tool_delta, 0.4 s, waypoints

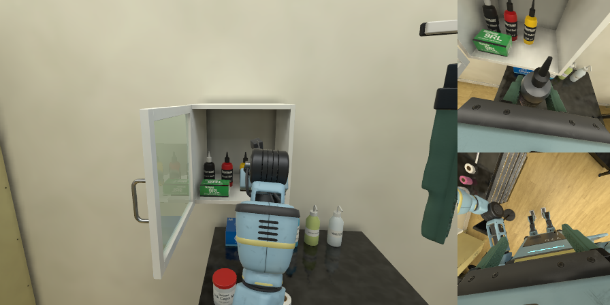R 163 66 77, 0 100 0, 66 0 -75, 110. L 88 244 605, 5 56 83, 100 2 -7, 43. Camera 591, 0 22 98, 100 0 0

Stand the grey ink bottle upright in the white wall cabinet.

R500500500 L556498598501501500495
